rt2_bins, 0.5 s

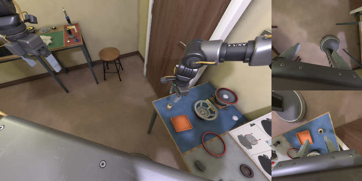R 515 -92 974, -1 0 -100, 89 46 -1, 50. L 348 460 1209, 0 0 -100, 0 -100 0, 110. Camera 120 20 1508, 57 16 -81, 27 -96 0

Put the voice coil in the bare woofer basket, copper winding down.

0 147 116 53 128 127 66 139 128 128 128 128 128 128 0
